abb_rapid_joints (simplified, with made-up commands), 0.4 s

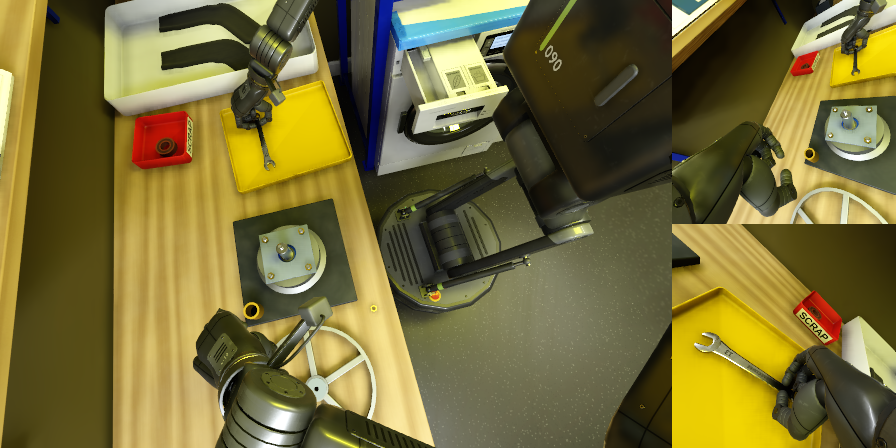R joints 69 52 -103 78 53 -31 48, 536 -335 9, -6 0 -100, 100 6 -6, 1, tips 18 34 106, 19 57 108, 7 43 72, -10 40 64, -21 39 58. L joints 71 45 -68 83 83 -60 -12, 567 199 213, 0 0 -100, -70 71 0, 8, tips 17 -30 106, 18 -63 108, 6 -43 74, -10 -40 66, -21 -39 59. Torso joints 373. Base. Camera 412 222 710, -2 -31 -95, -97 23 -6
T_ROB_R: MoveAbsJ [68.8,51.9,-102.8,78.4,53.2,-31.1,47.7], v10, fine, tool0;
T_ROB_R: g_MoveTo 0.8;
T_ROB_R: Set_thumb [18.1,34.1,106.3];
T_ROB_R: Set_index [18.9,56.7,107.7];
T_ROB_R: Set_middle [6.7,43.2,71.8];
T_ROB_R: Set_ring [-9.8,40.2,63.6];
T_ROB_R: Set_little [-20.9,39.0,57.5];
T_ROB_L: MoveAbsJ [71.0,44.8,-68.0,83.2,82.8,-60.0,-11.8], v10, fine, tool0;
T_ROB_L: g_MoveTo 7.9;
T_ROB_L: Set_thumb [17.4,-30.4,106.3];
T_ROB_L: Set_index [17.7,-63.3,107.8];
T_ROB_L: Set_middle [6.5,-43.4,74.0];
T_ROB_L: Set_ring [-9.8,-40.2,65.7];
T_ROB_L: Set_little [-21.0,-39.3,59.4];
Set_torso [373.0];
Set_base [0.0,0.0,0.0];

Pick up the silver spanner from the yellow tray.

T_ROB_R: MoveAbsJ [69.0,51.9,-102.8,78.4,53.6,-31.3,47.4], v10, fine, tool0;
T_ROB_R: g_MoveTo 0.1;
T_ROB_R: Set_thumb [18.5,37.4,104.9];
T_ROB_R: Set_index [19.4,53.4,106.1];
T_ROB_R: Set_middle [6.7,43.2,71.7];
T_ROB_R: Set_ring [-9.9,40.4,64.0];
T_ROB_R: Set_little [-21.1,39.0,58.0];
T_ROB_L: g_MoveTo 7.5;
T_ROB_L: Set_thumb [17.0,-30.9,106.1];
T_ROB_L: Set_index [17.6,-63.2,107.2];
T_ROB_L: Set_middle [5.7,-43.4,74.0];
T_ROB_L: Set_ring [-9.8,-40.4,65.7];
T_ROB_L: Set_little [-21.4,-39.2,58.8];
Set_base [0.0,-0.2,0.0];
